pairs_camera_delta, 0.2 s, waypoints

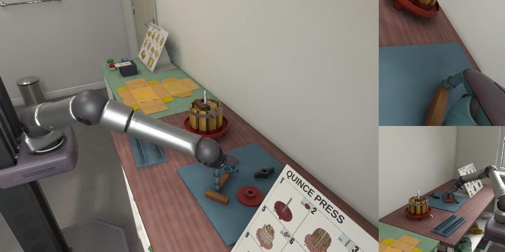R 125 189 1011, 12 85 52, 55 -49 68, 82, tips 15 -3 125, 23 96 127, 6 93 125, -10 40 62, -21 40 56. Base. Camera 736, -5 -85 -53

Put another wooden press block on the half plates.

position x=-2 y=-31 z=-19 rotation rx=-0.1 ry=+0.1 rz=+0.0 grip=-15 thumb thumb_x=+0 thumb_y=+9 thumb_z=+1 index index_x=+0 index_y=-3 index_z=+1 middle middle_x=+0 middle_y=-5 middle_z=+0 ring ring_x=+0 ring_y=+0 ring_z=-3 little little_x=+0 little_y=+0 little_z=-2
